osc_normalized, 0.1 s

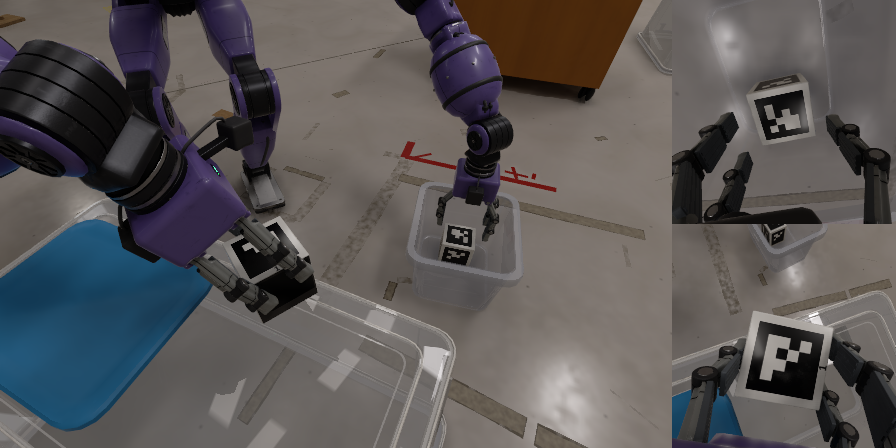R 668 38 439, -8 43 -90, 98 21 2, 77. L 450 528 122, 0 1 -100, -58 -81 -1, 96. Camera 965 32 782, -67 22 -71, 33 94 -2

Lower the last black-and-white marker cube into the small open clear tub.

[-0.065, 0.075, 0.014, 0.072, -0.004, -0.030, -0.03, 0.000, -0.004, 0.147, 0.000, 0.000, 0.000, -0.51]
